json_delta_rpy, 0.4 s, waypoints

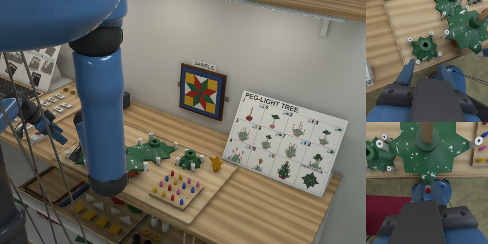R 349 -20 118, 28 -1 -96, -1 -100 0, 25. L 408 196 140, 45 -38 -81, -64 -77 0, 62. Base. Camera -604 -678 989, 80 30 -52, 37 -93 4

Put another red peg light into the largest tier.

{"right": {"position": {"x": -1.8, "y": -6.6, "z": 34.2}, "rotation": {"roll": 0.3, "pitch": -0.4, "yaw": -0.5}}, "left": {"position": {"x": 0.1, "y": 0.0, "z": 0.0}}, "base": {"forward": -0.1, "left": 0.0, "turn_left": 0.0}}
